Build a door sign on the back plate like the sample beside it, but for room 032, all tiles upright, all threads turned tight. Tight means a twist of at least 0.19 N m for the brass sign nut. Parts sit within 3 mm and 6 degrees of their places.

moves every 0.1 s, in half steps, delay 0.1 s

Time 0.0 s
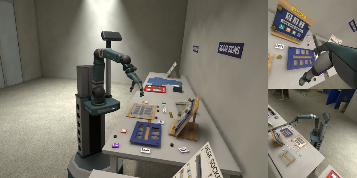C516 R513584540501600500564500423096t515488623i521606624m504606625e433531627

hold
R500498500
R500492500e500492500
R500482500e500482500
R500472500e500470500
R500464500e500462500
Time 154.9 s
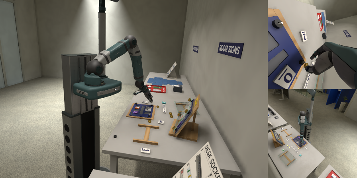C516 R551630630553584487523500597016t515525624i515569626m506543574e497501588

R500498500
hold
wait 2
B500500501
B499500505
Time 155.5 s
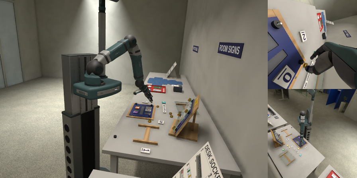C516 R551629630553584487523500597016t515525624i515569626m506543574e497500588

B497500512
B495500519
B494500525
R498500502 B492500531
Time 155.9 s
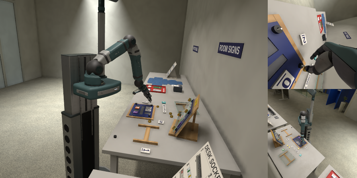C516 R547629635553584489520500598016t515525624i515569626m506543574e494500592

B491500537
B489500542
B488499548
R500500500500498498500 B487499554
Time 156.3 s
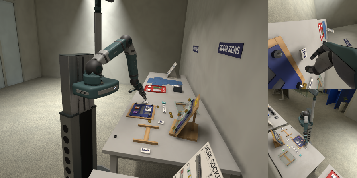C516 R534630649554584495509500600016t515525624i515569626m506543574e485500601

B486499559
R498500500500500500500 B484499563
B483499567
B482499572
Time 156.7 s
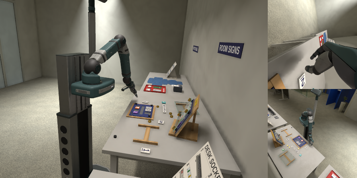C516 R510630669555584505491500600016t515525624i515569626m506543574e469501614

B481499575
B480498579
R498498502 B480498582
B479498584
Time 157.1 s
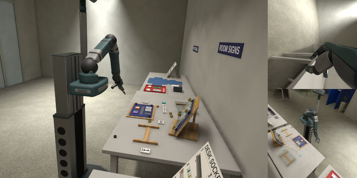C516 R475630688552584517470500595016t515525624i515569626m506543574e447501625

B479498586
B478498588
B478498590
B477498589
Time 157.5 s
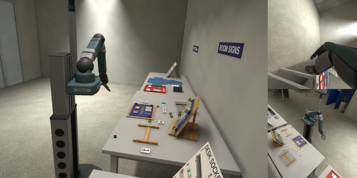C516 R432630699546584529447500585016t515525624i515569626m506543574e420501631

B477498590
B477498591
B478498591
B478498588
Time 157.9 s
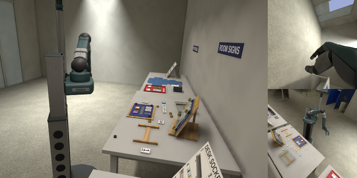C516 R385629699537584540427500568016t515525624i515569626m506543574e391501631

B478498587
B479498585
B480498583
B480498581
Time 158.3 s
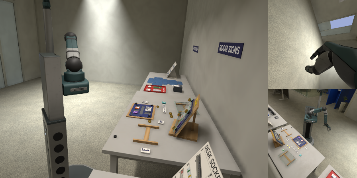C516 R342629688526584548412500548016t515525624i515569626m506543574e365501623

B480498578
R500500498 B482498574
B483498570
B484498566
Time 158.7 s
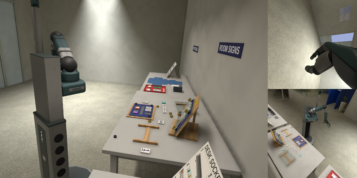C516 R307630670515584553404500528016t515525624i515569626m506543574e344501612

B484498561
B486498556
B487498551
B489499546
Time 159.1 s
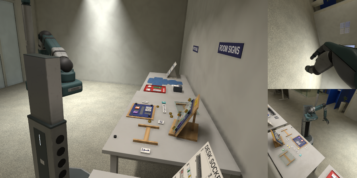C516 R283630650506584555401500511016t515525624i515569626m506543574e330501600

B490499540
R502500500 B492499535
B493499530
B495499523
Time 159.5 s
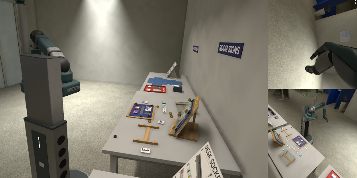C516 R270630635500584555400500500016t515525624i515569626m506543574e322501591

B496499517
R502498502 B498499511
hold
B504499500
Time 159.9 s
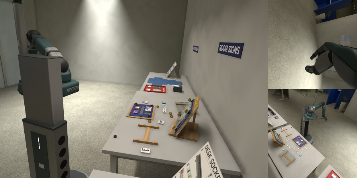C516 R265629630498584555400500496016t515525624i515569626m506543574e320500589

B511499496
B520499494
R502502502 B527499494
B534499494
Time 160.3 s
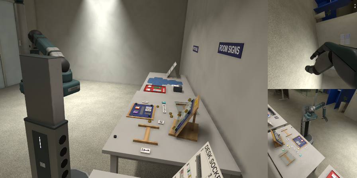C516 R270629638499583555400500499016t515525624i515569626m506543574e325501597

B541499491
B548499488
B554499485
B559499483
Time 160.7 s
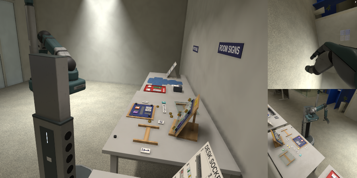C516 R283630659502584555400500504016t515525624i515569626m506543574e336501617

B564499480
B568500477
B571500475
B573499472
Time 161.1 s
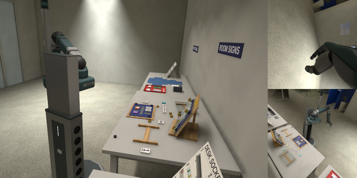C516 R303630689506584555401500511016t515525624i515569626m506543574e353501644

R502498500 B575499469
B576499469
B577499469
R500500500 B576499467
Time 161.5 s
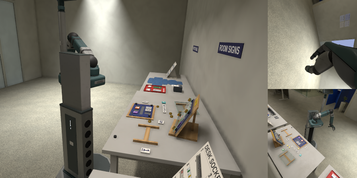C516 R330629723511584554402500520016t515525624i515569626m506543574e377500674

B574499467
B571499468
B569499469
B566499470
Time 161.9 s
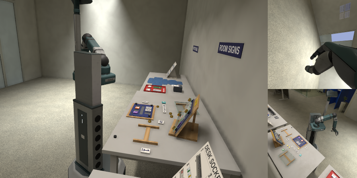C516 R359630754516584553404500528016t515525624i515569626m506543574e401501700

B560499472
B555499474
B549499478
B543499481
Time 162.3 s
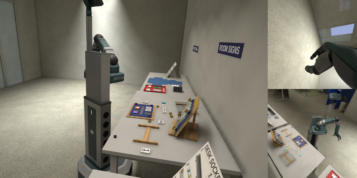C516 R385630777520584551407500536016t515525624i515569626m506543574e422501719

B536500484
R498500498 B529500488
B521500490
B513500493
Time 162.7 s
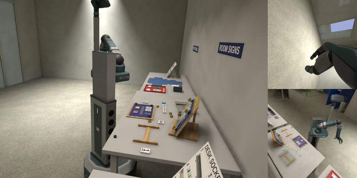C516 R401630789521584550408500539016t515525624i515569626m506543574e434501729

hold
hold
R498498498
hold
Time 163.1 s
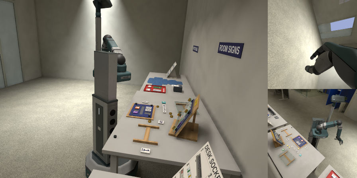C516 R403630791522584550408500540016t515525624i515569626m506543574e435501730

hold
hold
hold
R527500517500508502500t500490500i500510500
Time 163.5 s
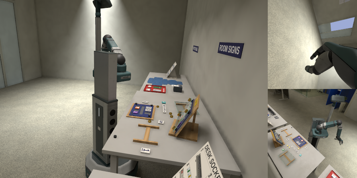C516 R403630791522584550408500540016t515525624i515569626m506543574e435501730

R558500536498516502500
R584500549497524504500
R598500553497526504500
R608500551497528504500
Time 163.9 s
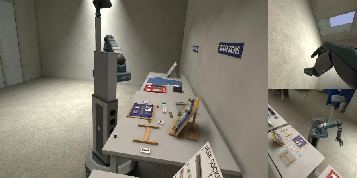C516 R416630798526585546414499551030t515516624i515579626m506543574e443501734

R611500548497528504500
R616500545497528504500
R616500541497528504500
R618500535497528504500
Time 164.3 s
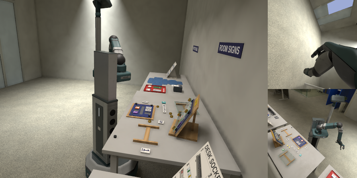C516 R438630807533586538426498567031t515515624i515579626m506543574e455501738

R619500529497528504500
R620500523497528504500
R623500519497528504500
R623500515499528504500
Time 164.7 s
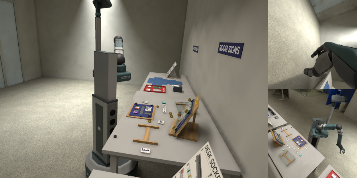C516 R462630812537588529441498581031t515515624i515579626m506543574e467502740

R622500509499528504500
R622500503499528504500
R622500499497528504500
R624500493499528504500
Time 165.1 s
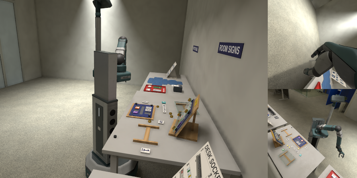C516 R486630814539590521458497591031t515515624i515579626m506543574e479503741

R622500489499528504500
R623500483499526504500
R622500479499526504500
R619500474499526504500
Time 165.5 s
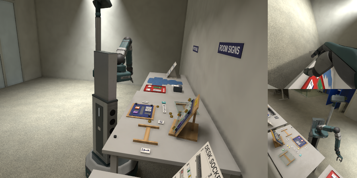C516 R510631811539591512477497597031t515515624i515579626m506543574e491503739

R618500470499528504500
R619500464501528504500
R618500459502528502500
R615500455500526502500
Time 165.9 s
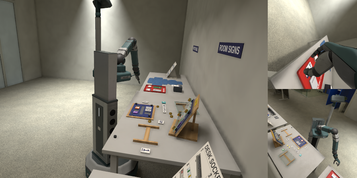C516 R534631805538592505496496600031t515515624i515579626m506543574e503504735

R611500450499526504500
R609500443499528504500
R609500441501528504500
R606500437502526502500
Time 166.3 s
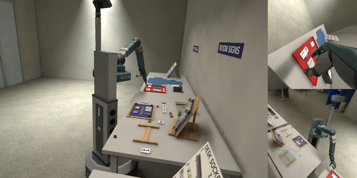C516 R555631794535593498515497599031t515515624i515579626m506543574e514505729

R603502432502526502500
R599500427502526502500
R598500425501528504500
R595500420501526504500
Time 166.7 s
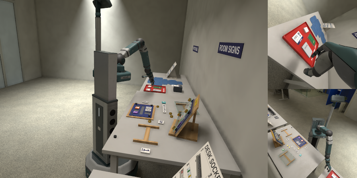C516 R576631781532594493534496594031t515515624i515579626m506543574e523506722

R592500416501526504500
R588500413502526502500
R584500410502526502500
R581500406502526502500
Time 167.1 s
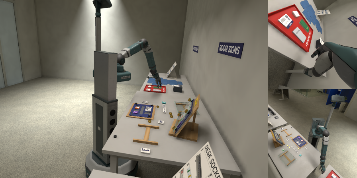C516 R593631764528595488551496586031t515515624i515579626m506543574e532506713

R578500403502526502500
R572500400502526502500
R568500399502526502500
R565502396504526503500
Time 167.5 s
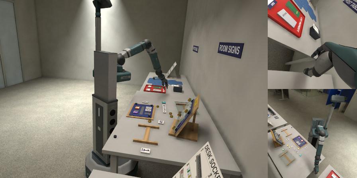C516 R608631745523596485566496575031t515515624i515579626m506543574e539507704

R561502394504526503500
R558500391502526502500
R554498388502526502500
R549500385504526503500
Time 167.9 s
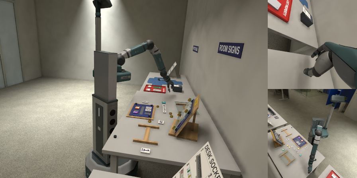C516 R620632724518597483579497562031t515515624i515579626m506543574e544508693

R543500384504526503500
R539500383502526502500
R535502380502526502500
R529502381504526503500
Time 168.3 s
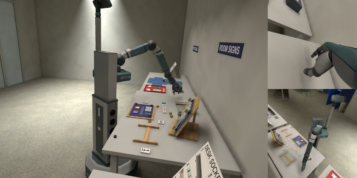C516 R628632701512598482589497546031t515515624i515579626m506543574e547509682

R525500381504526501500
R521500380502526500500
R517502377502524502500
R512500376502526502500
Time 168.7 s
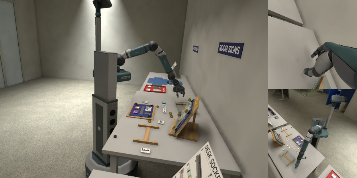C516 R633632677508598483596497529031t515515624i515579626m506543574e549511670

R507500377504526501500
R501500378504526501500
R497500377502524500500
R493500376502524500500
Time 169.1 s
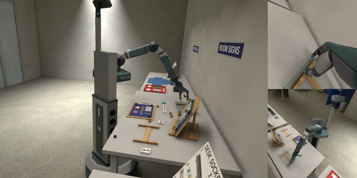C516 R634632653504599484599498511031t515515624i515579626m506543574e549511658

R489502376504526501500
R485502379504526501500
R480500380502524500500
R476500379502524500500
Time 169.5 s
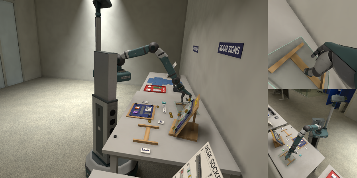C516 R632633628500599486600499492031t515515624i515579626m506543574e547513647

R470500380502524500500
R464500381504526501500
R464500391504524501500
R475500428502516500500
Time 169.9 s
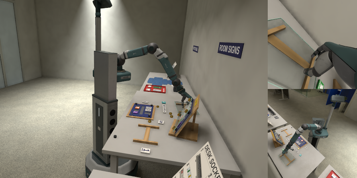C516 R626633605498599489597499475031t515515624i515579626m506543574e544514636

R490500469
hold
hold
hold
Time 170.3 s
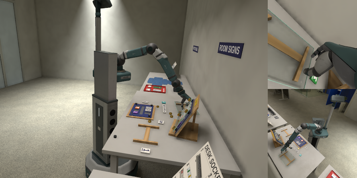C516 R624633599497599490596500471031t515515624i515579626m506543574e543514634

hold
R482502458500510500500
R465504418502518500500
R462512411502520498500
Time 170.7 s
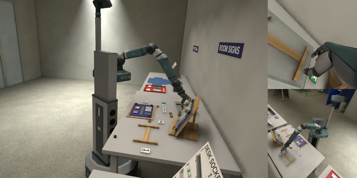C516 R621633593497599490594500467031t515515624i515579626m506543574e542515630

R471520437502514498500
R484516468
R494506489500502500500
R499500496
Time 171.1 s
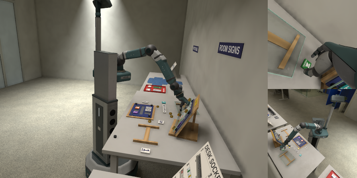C516 R616636583496600492591500459031t515515624i515579626m506543574e540517626

hold
hold
hold
R496508497504508499500t500501500i500499500
R495516495509514498500
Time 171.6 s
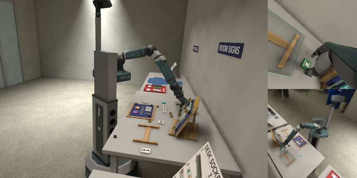C516 R616636582497600492591500459031t515515624i515579626m506543574e540518625

R497526495509512498500
R498528498504506499500
R498522500
hold
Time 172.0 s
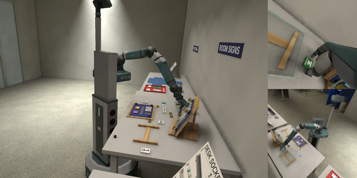C516 R616641582497600497588501452030t515516624i515578626m506543574e541522624

hold
Rt500505500i500494500
hold
Ri500494500
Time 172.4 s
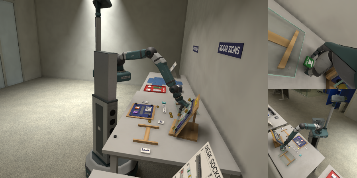C516 R616641582498600497588501452024t515519624i515574626m506543574e541522624

Rt500504500i500494500
Ri500494500
Rt500504500i500493499
Rt500502500i500496499
